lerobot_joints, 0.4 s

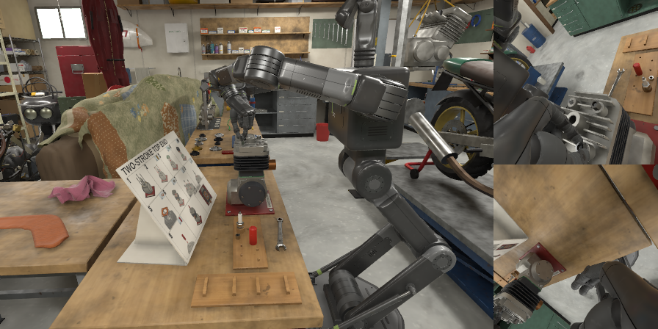R joints 103 71 -109 82 -32 88 -101, 411 -305 264, -26 97 0, 2 1 -100, 66, tips 15 6 124, 24 87 125, 6 88 126, -10 40 66, -21 39 59. L joints 108 -2 -106 66 129 -115 -152, 413 4 252, 0 0 -100, 78 -62 0, 0, tips 17 -35 124, 16 -57 125, 7 -45 63, -10 -44 55, -22 -42 51. Torso joints 296. Base. Camera 364 1035 499, 3 -94 -33, -100 -3 -2
{"right_j1.pos": 103.0, "right_j2.pos": 70.7, "right_j3.pos": -109.2, "right_j4.pos": 81.7, "right_j5.pos": -32.4, "right_j6.pos": 88.3, "right_j7.pos": -100.7, "right_grip.pos": 69, "right_thumb_x.pos": 15.2, "right_thumb_y.pos": 6.1, "right_thumb_z.pos": 124.5, "right_index_x.pos": 23.5, "right_index_y.pos": 86.9, "right_index_z.pos": 125.3, "right_middle_x.pos": 6.2, "right_middle_y.pos": 87.6, "right_middle_z.pos": 125.5, "right_ring_x.pos": -9.6, "right_ring_y.pos": 40.4, "right_ring_z.pos": 65.7, "right_little_x.pos": -21.0, "right_little_y.pos": 38.8, "right_little_z.pos": 59.1, "left_j1.pos": 108.4, "left_j2.pos": -1.9, "left_j3.pos": -106.0, "left_j4.pos": 65.9, "left_j5.pos": 128.6, "left_j6.pos": -115.4, "left_j7.pos": -151.8, "left_grip.pos": 0, "left_thumb_x.pos": 17.4, "left_thumb_y.pos": -35.4, "left_thumb_z.pos": 124.2, "left_index_x.pos": 16.0, "left_index_y.pos": -56.7, "left_index_z.pos": 125.3, "left_middle_x.pos": 6.6, "left_middle_y.pos": -44.7, "left_middle_z.pos": 62.5, "left_ring_x.pos": -10.0, "left_ring_y.pos": -43.7, "left_ring_z.pos": 55.5, "left_little_x.pos": -21.5, "left_little_y.pos": -41.9, "left_little_z.pos": 51.0, "t1.pos": 295.8, "forward.pos": 0.0, "left.pos": 0.0, "turn_left.pos": 0.0}

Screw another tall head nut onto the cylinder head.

{"right_j1.pos": 103.0, "right_j2.pos": 70.7, "right_j3.pos": -109.2, "right_j4.pos": 81.6, "right_j5.pos": -32.4, "right_j6.pos": 88.3, "right_j7.pos": -100.7, "right_grip.pos": 69, "right_thumb_x.pos": 14.5, "right_thumb_y.pos": 5.6, "right_thumb_z.pos": 124.7, "right_index_x.pos": 23.5, "right_index_y.pos": 86.9, "right_index_z.pos": 125.3, "right_middle_x.pos": 6.2, "right_middle_y.pos": 87.9, "right_middle_z.pos": 125.5, "right_ring_x.pos": -9.7, "right_ring_y.pos": 40.1, "right_ring_z.pos": 64.9, "right_little_x.pos": -20.8, "right_little_y.pos": 38.8, "right_little_z.pos": 59.1, "left_j1.pos": 108.3, "left_j2.pos": -1.9, "left_j3.pos": -105.9, "left_j4.pos": 65.9, "left_j5.pos": 128.2, "left_j6.pos": -115.5, "left_j7.pos": -152.3, "left_grip.pos": 0, "left_thumb_x.pos": 15.6, "left_thumb_y.pos": -42.8, "left_thumb_z.pos": 121.8, "left_index_x.pos": 17.4, "left_index_y.pos": -48.8, "left_index_z.pos": 122.9, "left_middle_x.pos": 6.6, "left_middle_y.pos": -44.7, "left_middle_z.pos": 62.4, "left_ring_x.pos": -10.1, "left_ring_y.pos": -42.9, "left_ring_z.pos": 55.8, "left_little_x.pos": -21.0, "left_little_y.pos": -41.1, "left_little_z.pos": 51.1, "t1.pos": 295.8, "forward.pos": 0.0, "left.pos": 0.0, "turn_left.pos": 0.0}
